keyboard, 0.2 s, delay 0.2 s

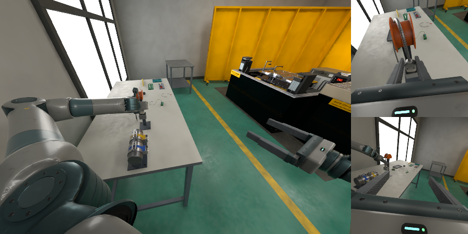R 326 299 340, -52 7 85, 86 0 52, 128. L -245 439 727, -10 55 83, 99 0 12, 35. Camera 641, 0 59 81, 100 0 0

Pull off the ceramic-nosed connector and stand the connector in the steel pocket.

L> d1 f14 e2 x10
